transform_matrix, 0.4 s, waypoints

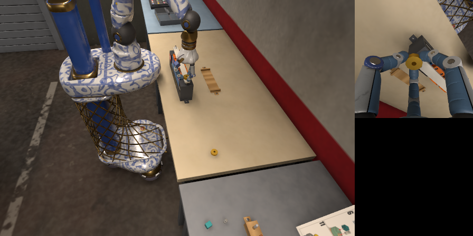R 320 -217 1026, 0 -1 -100, -30 95 -1, 23, tips 0 -19 146, 17 9 146, -18 10 146. Base. Camera 115 -961 1607, 15 64 -75, 98 -19 3
matrix: -0.955 -0.297 0.002 0.320 -0.297 0.955 -0.010 -0.217 0.002 -0.010 -1.000 1.026; gripper: 0.023; thumb: 0.000 -0.019 0.146; index: 0.017 0.009 0.146; middle: -0.018 0.010 0.146
base: 0.000 0.000 0.000

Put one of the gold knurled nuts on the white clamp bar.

matrix: -0.780 -0.626 0.002 0.335 -0.626 0.780 -0.009 -0.183 0.004 -0.008 -1.000 1.033; gripper: 0.008; thumb: 0.000 -0.008 0.142; index: 0.003 0.002 0.139; middle: -0.005 0.003 0.140
